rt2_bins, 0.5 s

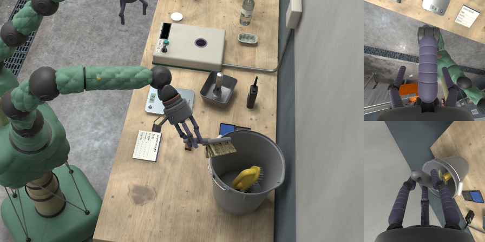R 426 -679 441, 6 -75 -66, -54 54 -65, 32. L 569 -67 473, 0 0 -100, 0 -100 0, 102. Camera -116 -1249 1649, 38 45 -81, 80 -60 4

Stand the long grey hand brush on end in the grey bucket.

0 170 81 98 114 193 164 206 128 128 128 128 128 128 0
